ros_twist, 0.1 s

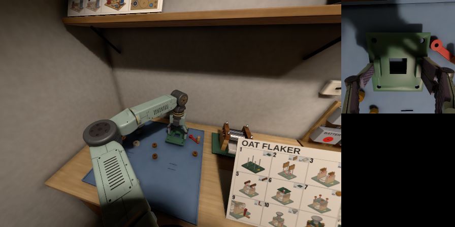R 763 -34 53, 0 0 -100, -31 -95 0, 91. Base. Camera 245 1 551, 83 1 -56, 1 -100 0

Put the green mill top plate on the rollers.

twist: {linear: {x: -0.016, y: -0.102, z: 0.146}, angular: {x: -0.01, y: 0.01, z: -0.70}}
gripper: {position: 0.081}
cmd_vel: {linear: {x: 0.000, y: 0.000}, angular: {z: 0.00}}
